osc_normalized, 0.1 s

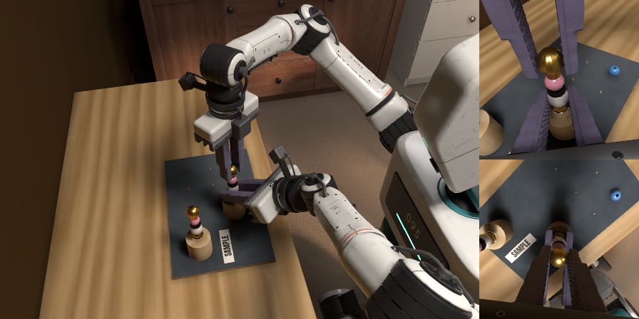R 439 -216 155, 0 0 -100, -77 -64 0, 24. L 443 -220 79, 56 -61 -57, -74 -68 0, 24. Base. Camera 490 365 807, -8 -68 -73, -99 16 -4

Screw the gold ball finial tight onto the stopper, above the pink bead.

[0.000, 0.000, 0.000, 0.000, 0.003, -0.320, 0.83, 0.000, 0.000, 0.000, 0.000, 0.000, 0.000, 0.83, 0.000, 0.000, 0.000]
